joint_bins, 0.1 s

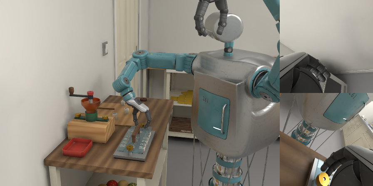R joints 98 60 -106 107 124 -69 -87, 379 -229 906, 0 0 -100, -54 84 0, 35, tips 14 22 124, 24 72 125, 7 72 125. L joints 146 41 -73 71 -90 115 -149, 451 300 1406, 0 0 -100, -100 0 0, 45, tips 15 -17 124, 21 -77 125, 4 -77 125. Torso joints 283. Base. Camera 985 899 1471, -45 -84 -30, -89 47 1

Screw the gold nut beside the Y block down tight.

128 114 128 120 125 107 99 95 128 128 128 128 128 128 128 128 128 128 128 128 127 128 128 128 119 128 128 128 128 128 128 128 128 128 128 128 128 128
